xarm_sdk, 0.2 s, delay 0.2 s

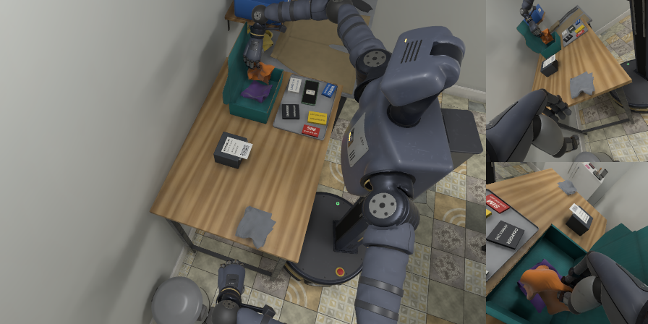R 448 -534 157, -3 -14 -99, 22 97 -14, 0, tips 16 32 124, 23 47 124, 3 47 126, -12 47 122, -27 49 110. L 427 383 193, 1 0 -100, -3 100 0, 38, tips 15 -20 125, 21 -73 125, 4 -73 126, -13 -73 121, -28 -76 109. Base. Camera 386 500 1217, 6 -46 -89, -99 -11 -1
right.set_servo_cartesian([447.7, -533.9, 157.1, -172.0, 0.0, 167.3])
right.set_gripper_position(0)
right.move_thumb(15.7, 32.4, 124.0)
right.move_index(22.7, 46.6, 124.5)
right.move_middle(2.6, 46.9, 125.6)
right.move_ring(-12.2, 47.5, 122.0)
right.move_little(-27.1, 49.2, 109.6)
left.set_servo_cartesian([427.0, 383.1, 192.6, 180.0, 0.4, -178.3])
left.set_gripper_position(336)
left.move_thumb(15.0, -20.1, 124.5)
left.move_index(20.9, -73.1, 125.5)
left.move_middle(4.1, -72.9, 125.6)
left.move_ring(-12.5, -73.4, 121.3)
left.move_little(-27.6, -75.7, 109.0)
base.move(0.0, 0.0, 0.0)

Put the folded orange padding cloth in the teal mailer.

right.set_servo_cartesian([450.1, -518.6, 133.9, -172.8, 0.0, 166.8])
right.move_thumb(17.7, 55.0, 116.4)
right.move_index(19.3, 35.0, 119.4)
right.move_middle(4.7, 40.8, 122.2)
right.move_ring(-12.1, 47.6, 121.9)
right.move_little(-27.0, 49.1, 109.6)
left.set_servo_cartesian([427.0, 383.3, 192.6, 180.0, 0.4, -178.2])
left.set_gripper_position(339)
left.move_index(21.0, -73.5, 125.8)
left.move_middle(4.2, -73.0, 125.6)
left.move_ring(-12.5, -73.4, 121.2)
left.move_little(-27.2, -75.6, 109.2)
base.move(-0.2, 0.0, 0.0)
